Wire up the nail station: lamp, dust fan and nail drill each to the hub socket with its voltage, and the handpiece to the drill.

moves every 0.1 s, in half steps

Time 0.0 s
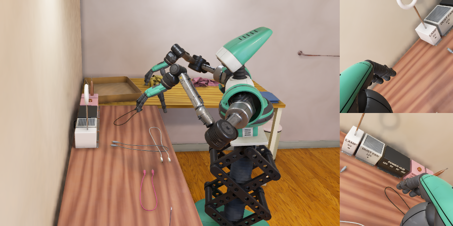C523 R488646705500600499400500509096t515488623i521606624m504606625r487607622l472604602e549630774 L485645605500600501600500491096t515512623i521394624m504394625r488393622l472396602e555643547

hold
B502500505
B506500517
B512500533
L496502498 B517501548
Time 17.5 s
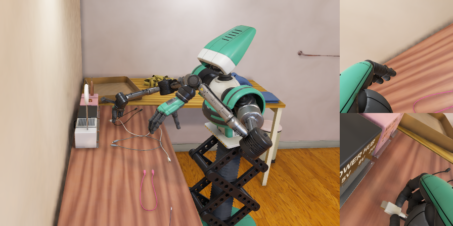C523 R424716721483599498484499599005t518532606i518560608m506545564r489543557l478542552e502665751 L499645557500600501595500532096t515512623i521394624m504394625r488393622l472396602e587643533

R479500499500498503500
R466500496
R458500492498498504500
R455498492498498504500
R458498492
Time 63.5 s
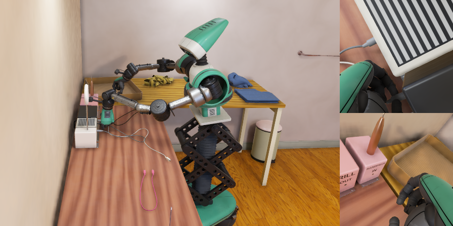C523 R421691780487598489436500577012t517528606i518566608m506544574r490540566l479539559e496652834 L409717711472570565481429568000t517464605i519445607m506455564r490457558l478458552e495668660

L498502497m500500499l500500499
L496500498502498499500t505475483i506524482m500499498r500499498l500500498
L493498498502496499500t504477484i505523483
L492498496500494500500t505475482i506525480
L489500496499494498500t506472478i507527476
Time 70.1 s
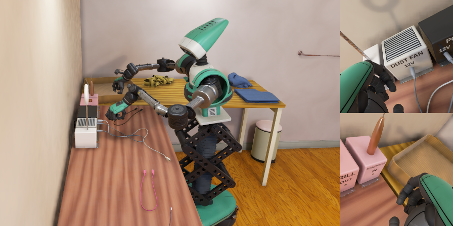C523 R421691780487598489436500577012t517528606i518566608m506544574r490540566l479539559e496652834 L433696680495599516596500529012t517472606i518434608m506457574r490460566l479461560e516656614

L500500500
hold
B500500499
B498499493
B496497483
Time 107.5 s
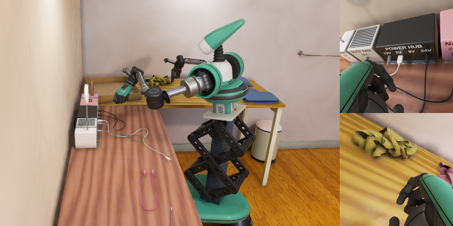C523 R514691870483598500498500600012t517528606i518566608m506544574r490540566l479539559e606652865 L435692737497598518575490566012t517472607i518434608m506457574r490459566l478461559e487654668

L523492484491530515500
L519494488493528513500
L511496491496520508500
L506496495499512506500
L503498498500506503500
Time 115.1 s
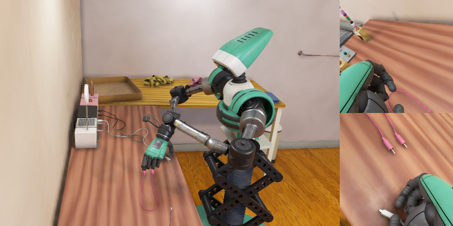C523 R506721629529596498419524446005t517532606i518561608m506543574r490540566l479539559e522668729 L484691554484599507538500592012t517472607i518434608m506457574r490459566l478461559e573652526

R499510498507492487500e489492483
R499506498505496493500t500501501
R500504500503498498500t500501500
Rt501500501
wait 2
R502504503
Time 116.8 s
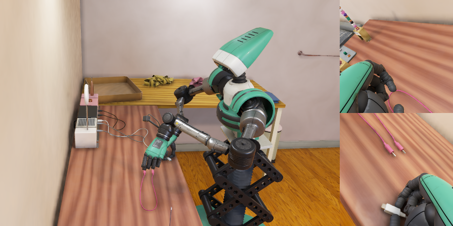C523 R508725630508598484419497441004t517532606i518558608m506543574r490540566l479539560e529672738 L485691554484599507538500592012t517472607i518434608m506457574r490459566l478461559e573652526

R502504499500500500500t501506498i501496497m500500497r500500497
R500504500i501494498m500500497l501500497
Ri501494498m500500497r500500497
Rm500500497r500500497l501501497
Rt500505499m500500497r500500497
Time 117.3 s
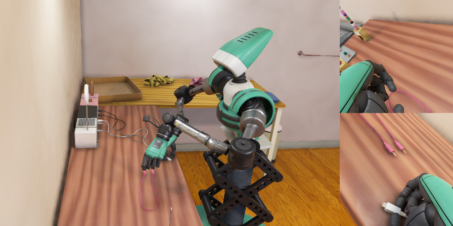C523 R508725630508598484419497441002t518534605i518558607m506544570r490540562l479539556e529672738 L485691554484599507538500592012t517472607i518434608m506457574r490459566l478461559e573652526

R500502500t500506498i501493496m500500497r500500497l500500498
R500496500t500507498m500500497r500500497l500500498
R500488500t501508497i502492495m500500497l500500498
R498474501t500507498i501493497m500500497r500501497l500501498
R497464505t500503499i501495498m500500497l500501498
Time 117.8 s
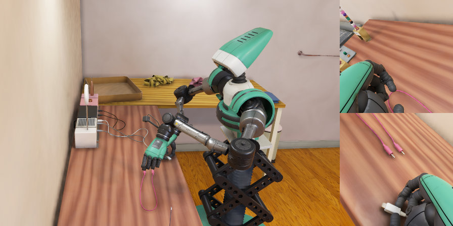C523 R508722630508598484419497441002t518534606i519558607m506544565r490540558l479540553e529671738 L484691554484599507538500592012t517472607i518434608m506457574r490459566l478461559e573652526

R492454516498508501500i500496498m500501498e494478512
R489448524498520501500r499502500e497478515
R485450532500530500500m500501500
R481454538501538502500i501495497r499502500
R478462543500540503500t501505498i501494497r500501499l500501500
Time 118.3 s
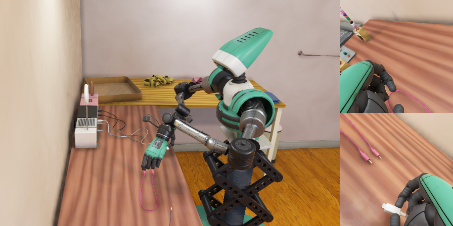C523 R505711636505598482411496455003t517534606i518558607m506545564r490542557l478541552e529667742 L484691554484599507538500592012t517472607i518434608m506457574r490459566l478461559e572652526

R477466546500542503500t501506498m500500499
R474472548501542502500t501507497i502493496
R473476549501542502500t501508497i502492495
R474480551501542502500l500500499e503490510
R472482552501542502500t501508497i501491495e502488509
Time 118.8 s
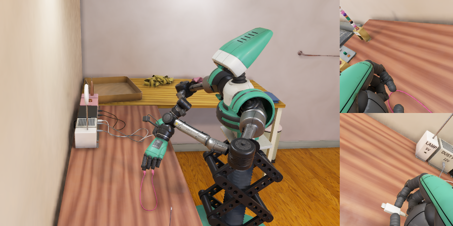C523 R498703650495598482400495495002t518534606i519557607m506545563r490543557l478542551e531665745 L484691554484599507538500592012t517472607i518434608m506457574r490459566l478461559e573652526

R472484552501540502500
R472486552501540502500
R472488552502542503500i501492495
R472488552502542503500t500506498i501493496
R472490552501542502500t501507497i502492495
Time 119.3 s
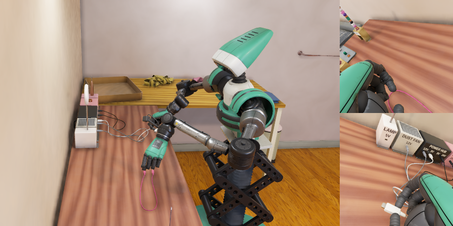C523 R490699664487598486406493532002t518534607i518557607m506545563r490543556l478542551e532664747 L484691554484599507538500592012t517472607i518434608m506457574r490459566l478461559e573651526

R472492552501542502500t500506498i501493496
R471494554503542500500e496494501
R471494554503540500500t500505499i501494497
R471492554502542503500t500504499i501495497
R472492552502542503500m500500501l501500501
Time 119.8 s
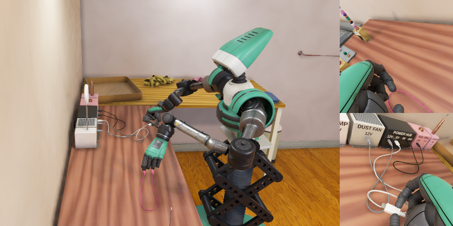C523 R483698677483598492422492562003t517534607i519557607m506545563r490543556l478542551e531663747 L484691554484599507538500592012t517472607i518434608m506457574r490459566l478461559e573652526

R472494552503542500500e490486497
R470496552503540500500i501496497r500500501e482454504
R470496552503540500500e478434507
R471496554501542502500e480432503
R474496551501542502500t501505498i501495497e480440498
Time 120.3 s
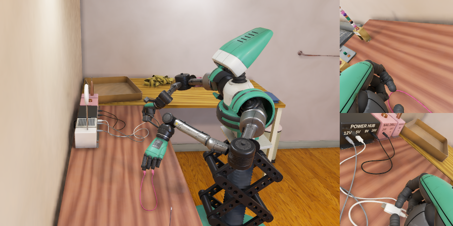C523 R475697691480598500450490586003t517533607i519558607m506545564r490543557l478542551e527652748 L484691554484599507538500592012t517472607i518434608m506457574r490459566l478461559e573652526

R475496545503542500500t501504498i501495498e480446490
R480498536502538499500t501505498i501495497r500500499e479452483
R484496528502534499500t500504498e483458485
R489498519501524502500i501496498e487472487
R493498511501514502500e491488489
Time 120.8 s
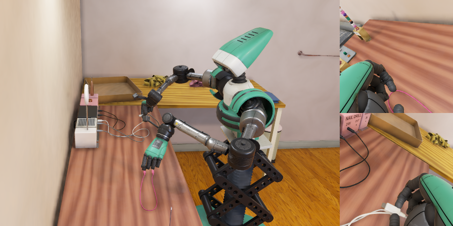C523 R470696701482598508482488598003t518533607i519557607m506545564r490543557l478542551e523641745 L484691554484599507538500592012t517472607i518434608m506457574r490459566l478461559e573652526

R498498504502506499500e496494495
Rm500500501
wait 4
R502500499
hold
hold
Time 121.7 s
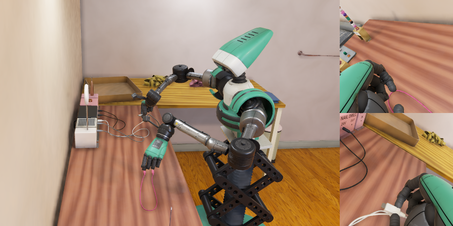C523 R469696702482598510486488598003t518533607i519557607m506545564r490543557l478542551e523640745 L484691554484599507538500592012t517472607i518434608m506457574r490459566l478461559e573651526

R500500500
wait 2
B505505501
B512513502
B521523504
B527531506
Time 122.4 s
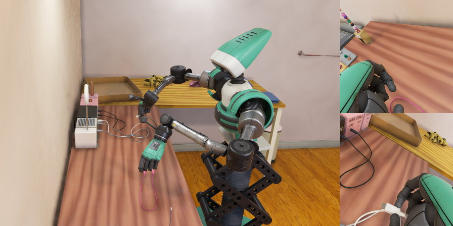C523 R464696694482598509485488598003t518533607i519557607m506545564r490543557l478542551e518640739 L481690547484598506537501593012t517472607i518434608m506457574r490459566l478461559e570651520

B532536507
B534539507
B534538507
B531535506
B525529505
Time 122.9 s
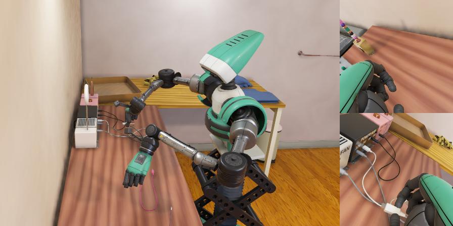C523 R448696668482598509483487598003t518533607i519557607m506545564r490543557l478542551e502640715 L469691521484599506535500594012t517472607i518434608m506457574r490459566l478461559e559651498

B518521504
R504498505498500501500 B510511503
hold
hold
hold
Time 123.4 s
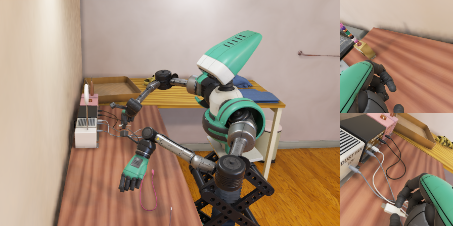C523 R446696663481598509482488598003t518533607i519557607m506545564r490543557l478542551e497640708 L467691516484599506535500594012t517472607i518434608m506457574r490459566l478461559e556651491

hold
hold
hold
hold
hold
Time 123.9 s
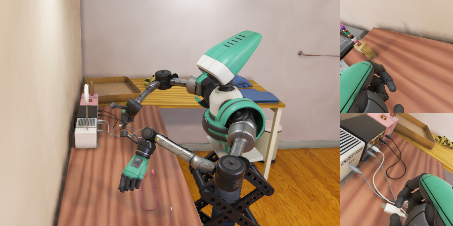C523 R445696663481598509482488598003t518533607i519557607m506545564r490543557l478542551e497640708 L467691516484599506535500594012t517472607i518434608m506457574r490459566l478461559e556651491

R497508500
R492520499
R483536498
R475548497
R469558496
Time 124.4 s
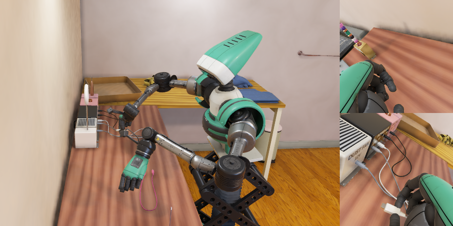C523 R441705662482598509482488598003t518533607i519557607m506545564r490543557l478542551e496643705 L467691516484599506535500594012t517472607i518434608m506457574r490459566l478461559e556651491

R466560496498502501500t501505498i500495497
R468552498t501506498i500494497m500500499
R472538497t501507497i501493496e491510479
R478522497t501508497
R486510498t501508496i502492495m500500499
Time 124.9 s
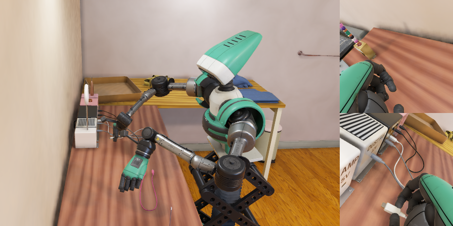C523 R434715661482598508483488598002t518534607i519557607m506545564r490543557l478542551e494647699 L467691516484599506535500594012t517472607i518434608m506457574r490459566l478461559e556651491

Rt501505498i501494497l500500499
Rt500503499i500496498
Ri500496498l500499500
R500500500m500500501
R497500500t500504498r500500501l501500501
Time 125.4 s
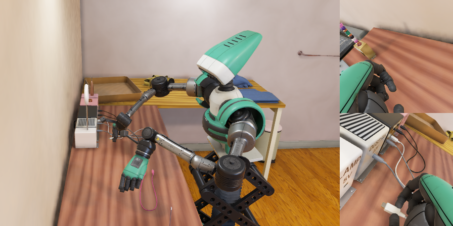C523 R433716661481598508483489598003t518533607i519557607m506545563r490543556l478541551e493647699 L467691516484599506535500594012t517472607i518434608m506457574r490459566l478461559e556651491

R490500497498500501500
R482500496
R468500495497498502500
R458500492495498504500
R457500493494496502500
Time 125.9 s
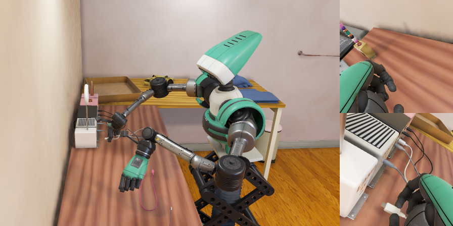C523 R426716660480598505482491598003t518533607i519557607m506545564r490543557l479542552e492648696 L467691516484599506535500594012t517472607i518434608m506457574r490459566l478461559e556651491

R459500494494498502500
R468498495495498504500
R476498496
R483498498498498501500
R489498499498498501500
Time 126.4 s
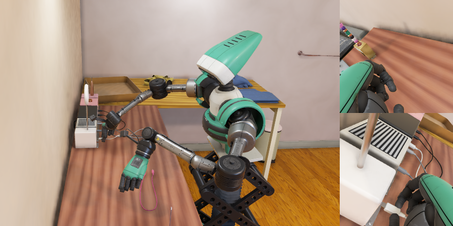C523 R419716659478598502481494598003t518533607i519557607m506545564r490543557l479542552e491649692 L467691516484599506535500594012t517472607i518434608m506457574r490459566l478461559e556651491

R494500499
R494500499
R494500499
R496498498
hold
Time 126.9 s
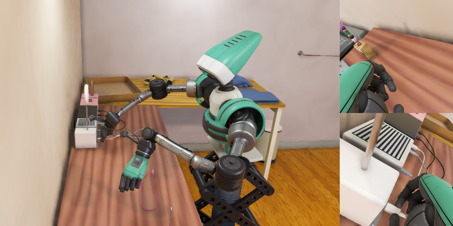C523 R418716658478598502480494598003t518533607i519557607m506545564r490543557l479542552e491649692 L467691516484599506535500594012t517472607i518434608m506457574r490459566l478461559e556651491

hold
hold
R497500500498502501500t500508497i501493496m500500501l500499501
Rt501513494i503488493
R496500498498502501500t501517491i503485490
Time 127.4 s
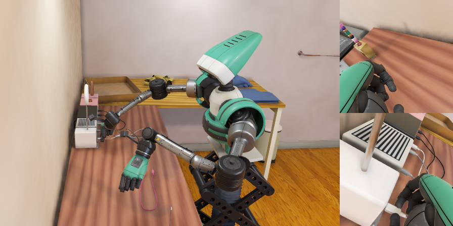C523 R417716658477597501481495598002t518534607i518557607m506545565r490543558l478541552e491649691 L467691516484599506535500594012t517472607i518434608m506457574r490459566l478461559e556651491

R493500498500504503500t502519489i504482488m500500499r500500499l500501499
R490500497500506503500t503521487i505480485e494494487
R490500497498506501500t504523486i505477482
R489498496497506502500t505525484i506475479m500500499r500501499
R486498496497506502500t506526483i507473477
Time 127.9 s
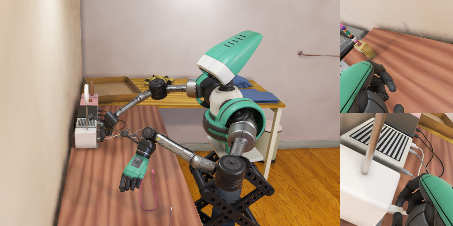C523 R416716658476597501486495599000t515537605i519558607m507545563r490543557l478542551e490648690 L467691516484599506535500594012t517472607i518434608m506457574r490459566l478461559e556651491

R485498494498506504500
R485498491498506504500t508525484
R484500490497506502500i507473476
R483500488498506501500
Rt510524482i506473479
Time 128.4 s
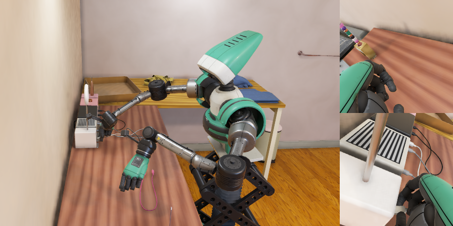C523 R415716658474596501493497600000t510540603i519558607m507545563r490543556l478542551e489649687 L467691516484598506535500594012t517472607i518434608m506457574r490459566l478461559e556651491

hold
hold
Rt512522485
hold
R493500488t512519488i505474480
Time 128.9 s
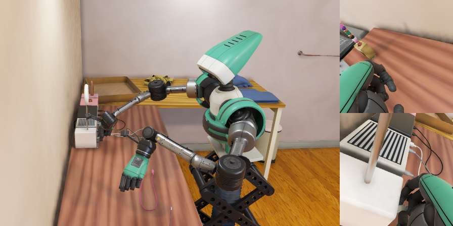C523 R414716658474596502494497600000t509542601i519559607m507545563r490543556l478542551e489649687 L467691516484598506535500594012t517472607i518434608m506457574r490459566l478461559e556651491

R498500494500500500500t512516491i505476484m500501499r499500499l500500499
R503500500500498500500t511512494i504480487
R503500498502490496500t511509497i503483491
R503498495505482493500t510508497i503486492
R501498492505482493500t509507498i503487493
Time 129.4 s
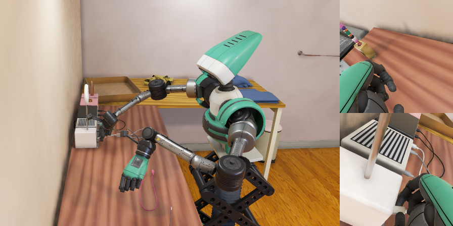C523 R415716658475597501487495599000t512539604i518558608m507546562r489543555l478542550e490649689 L467691516484599506534500594012t517472607i518434608m506457574r490459566l478461559e556651491

R498498494503486495500t507507497i503488493
Ri502489494
Rt504507497
Ri500490494
hold
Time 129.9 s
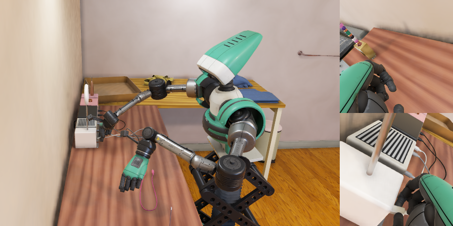C523 R415716658477597501481494598000t514537604i519558608m507546562r489543555l478542550e490648690 L467691516484599506535500594012t517472607i518434608m506457574r490459566l478461559e556651491

Rt504507498i502491495
R500500497
R506500498
R513500500t503507497
R518500504
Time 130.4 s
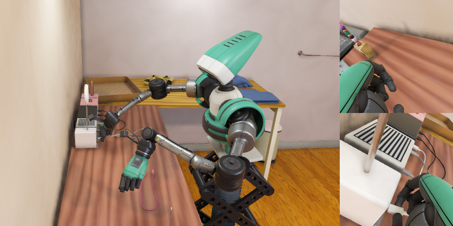C523 R416716658477597501481494598001t515536605i519558608m507546562r489543555l478542550e490648691 L467691516484599506535500594012t517472607i518434608m506457574r490459566l478461559e556651491

R515500503t501505498i500494497
R511500501t502503499i500496498m500499501
R506500501502500499500r500500501l501500501
Rm500499502
hold
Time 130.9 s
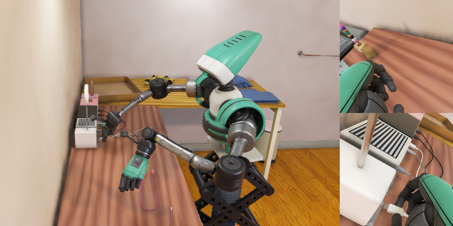C523 R419716658478597502481494598002t515535606i518558608m507545563r490543556l478542551e491648692 L467691516484599506535500594012t517472607i518434608m506457574r490459566l478461559e556651491

hold
R504498502 L496502514499508506500
R510498503 L486506531499516511500
R515500503 L476510554500524516500
R521500504 L469514573500528520500
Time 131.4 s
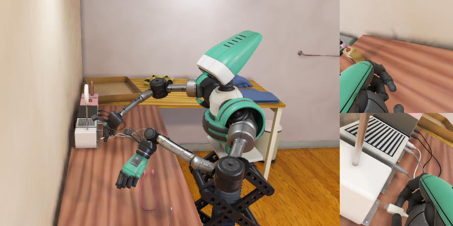C523 R421716659478597502481494598002t515535606i518558608m507544564r490543557l478542551e491648694 L464692522478597508544503590012t517472607i518434608m506457574r490459566l478461559e555653492

R524500504 L461518587500532523500
R525500506 L459518593503532523500
R527500505e506492518 L456518596505532522500e472524519
R528498506 L456518596506532523500e472524519
R524498504 L455518594507534522500e475526523
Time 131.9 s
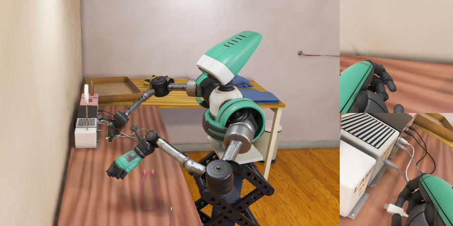C523 R428716660477597502481494598002t515535606i518558608m507544564r490543557l478542551e493647699 L451697549462590520568513572012t517472607i518434608m506457574r490459566l478461559e549660496

R522500505 L455520594509534521500e474530525
R517498502 L453518593512532521500e474530528
R514500502 L453522593513532520500e474532531
R510500503 L453520593513532520500e473530534
L452518594515532519500e471528538
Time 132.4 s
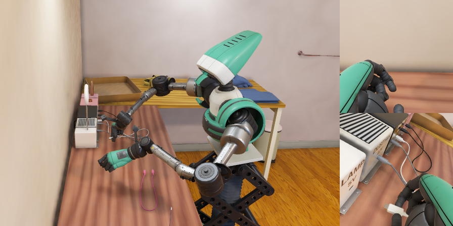C523 R431716661477597502481494598002t515535606i518558608m507544564r490543557l478542551e494647701 L440702572456581539582519553012t517472607i518434608m506457574r490459566l478461559e541667504

L453520593516532518500e469528542
L451520592518534516500e467528546
L451522592520534515500e464526551
L451520592520532512500e461522557
L449520591521532511500e454514564
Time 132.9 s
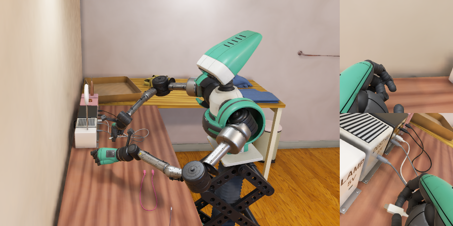C523 R432716661478597502481494598002t515535606i518558608m507544564r490543557l478542551e494647701 L427707600463565566593524528012t517472607i518434608m506457574r490459566l478461559e532674517

L449520591521532511500e449506571
L451520587522532508500
L455518579522530505500
L460514562522528505500
L469510548518526504500
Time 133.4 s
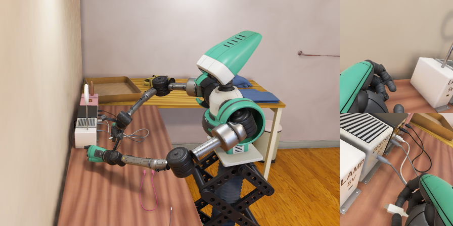C523 R432716661478597502481494598002t515535606i518558608m507544564r490543557l478542551e494647701 L417712622481549585596527506012t517472607i518434608m506457574r490459566l478461559e518671537

L479504529512518503500
L487500516508510501500
L495500507
hold
hold
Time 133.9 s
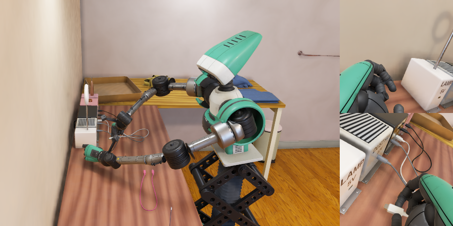C523 R432716661478597502481494598002t515535606i518558608m507544564r490543557l478542551e494647701 L415712625487544589596527501012t517472607i518434608m506457574r490459566l478461559e514668547

L499500498
hold
hold
R494498499497500502500
R485498497494500505500
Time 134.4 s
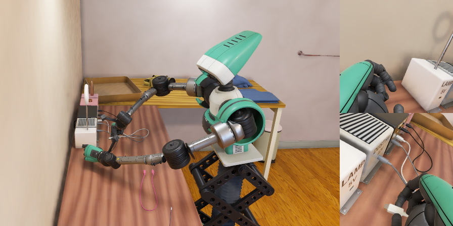C523 R431716661477597501481495598002t515535606i518558608m507544564r490543557l478542551e495647701 L415712625487544589596527501012t517472607i518434608m506457574r490459566l478461559e514668547

R472500494492500509500
R464502490489502511500
R461502493489502511500
R461500493489502511500
R468498495489500511500
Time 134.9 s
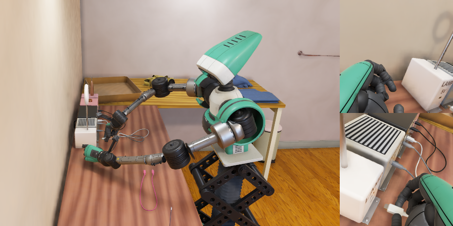C523 R421716658468594492483502598002t515535606i518558608m507544564r490543557l478542551e494649700 L415712625487544589596527501012t517472607i518434608m506457574r490459566l478461559e514668547

R473498495490500510500
R483500498493500508500
R490500497497500505500
hold
hold
hold
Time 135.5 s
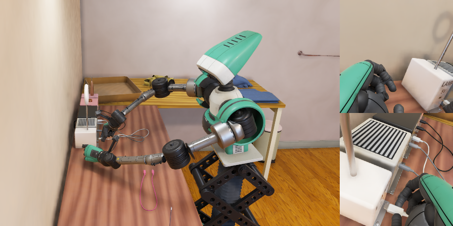C523 R417716658463592488482506598002t515535606i518558608m507544564r490543557l478542551e494649700 L415712625487544589596527501012t517472607i518434608m506457574r490459566l478461559e514668547

R497500500
R494500499
R493498498
R494498499
R494498499
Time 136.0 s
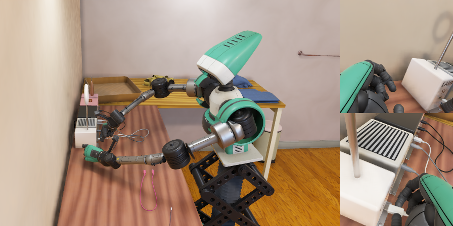C523 R416716657463592488482506598002t515535606i518558608m507544564r490543557l478542551e494649699 L415712625487544589596527501012t517472607i518434608m506457574r490459566l478461559e514668547

R494500499
R494500499
Rt501505498r500499501l500500501
Ri501495498r500499500
Rt501507497i501494498m500500499r500500499l501500500
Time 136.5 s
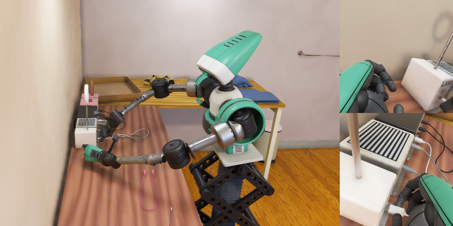C523 R415716658463592488482506598002t515535606i518558608m507544564r490542557l478542552e493650698 L415712625487544589596527501012t517472607i518434608m506457574r490459566l478461559e514668547

R499500498498502501500t501509495i502492496r500500499l501500500
R499498498498504501500t502515492i503486492m500500501
R498498497500508500500t503519488i504482488m500500501e494494489
R498500497501510502500m500501500
R498500497500510503500t504517490i504483490m500501499r500501499l500500499
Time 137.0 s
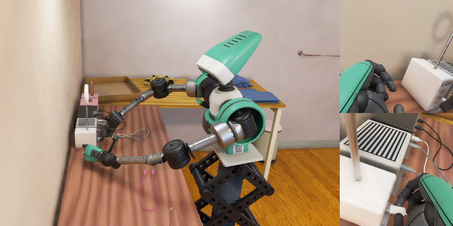C523 R415716657462592490487506599000t513536605i518558607m507545564r490542557l478542552e493649697 L415712625487544589596527501012t517472607i518434608m506457574r490459566l478461559e514668547

R498498497500508503500t505519488i504482489
R496498498t505519488m500500499
R496498498500502500500
hold
hold
R500500497
